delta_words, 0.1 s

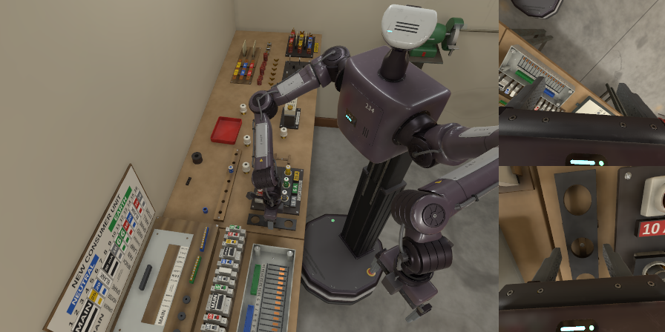R 31 1211 706, 0 100 0, 18 0 98, 63. L 283 780 259, 0 100 0, 43 0 -90, 110. Base. Camera 1249, -4 77 63, 100 5 0

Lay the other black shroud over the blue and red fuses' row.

R left 1 down 6 away 1 L right 0 tipaway 0 B500500500
